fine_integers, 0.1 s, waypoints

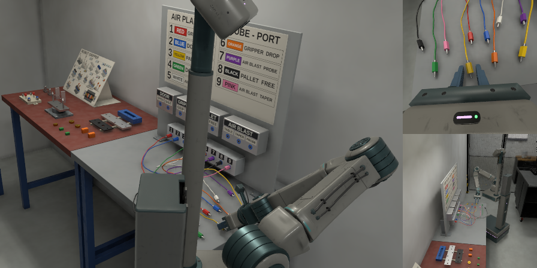R 74 451 875, -40 57 -72, 82 57 -1, 28. Base. Camera -142 -636 1686, 9 91 -40, 99 -6 8
7436,45139,87481,-11204,-21415,-4451,2756,0,0,0

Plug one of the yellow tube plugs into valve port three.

8278,44200,90846,-11182,-21372,-4503,2757,-35,2,0
